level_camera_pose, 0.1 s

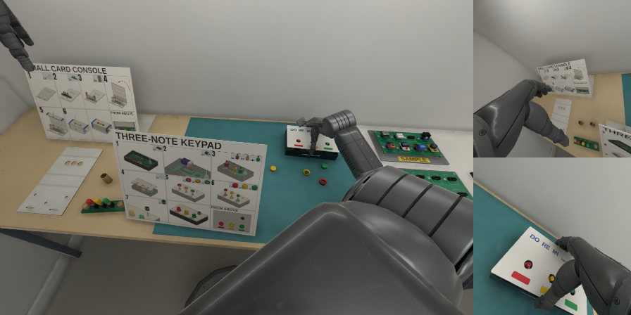R 299 593 548, -1 100 5, 14 -5 99, 96, tips 15 -19 119, 21 114 119, 4 112 122, -12 113 119, -28 105 101. L -400 177 387, 0 100 0, 57 0 -82, 96, tips 15 12 123, 21 -106 124, 4 -106 125, -13 -107 122, -28 -104 102. Base. Head -35 52. Camera 643, 0 79 61, 100 0 0
R575648387499600505514495599096t500500500i500500500m500500500r500500500l500500500 L400544347500600500557500418096t500500500i500500500m500500500r500500500l500500500 B500500500 E500500

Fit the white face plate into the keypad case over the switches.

R575650387t499505501i500495502m500498500r500496501
